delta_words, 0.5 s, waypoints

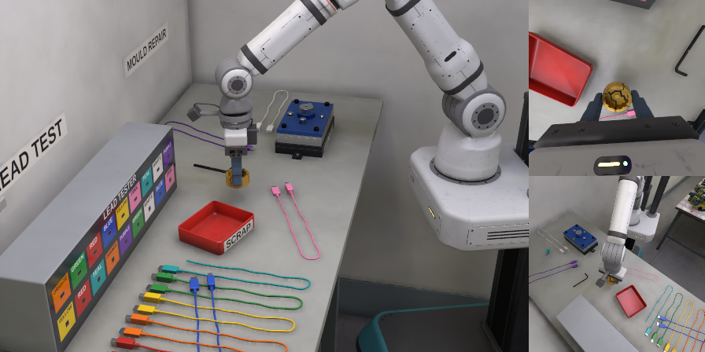R -66 808 1459, 0 100 0, -3 0 100, 51. Camera 881, 0 49 87, 100 1 0

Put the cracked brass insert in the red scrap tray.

R left 37 up 4 near 126 tipaway 0 close 11
